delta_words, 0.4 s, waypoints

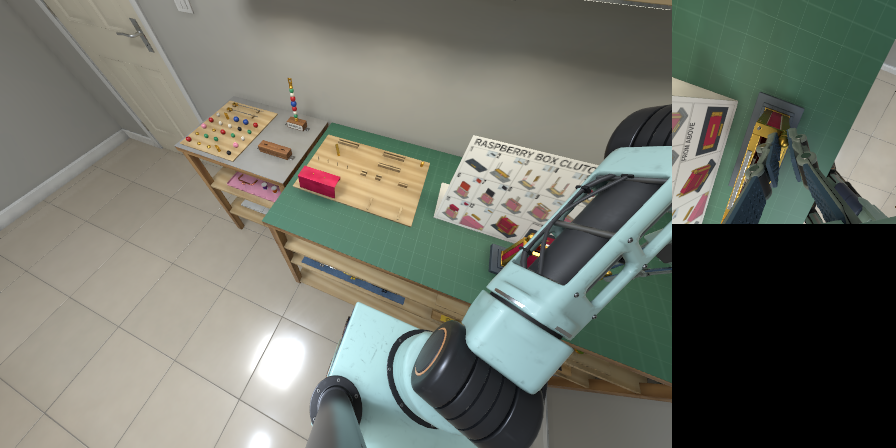R 719 563 196, 0 100 1, 21 1 -98, 13. Base. Camera 721, 0 85 52, 100 0 0

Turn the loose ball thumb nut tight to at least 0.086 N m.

R left 1 away 1 tipaway 0 open 10 B500500500
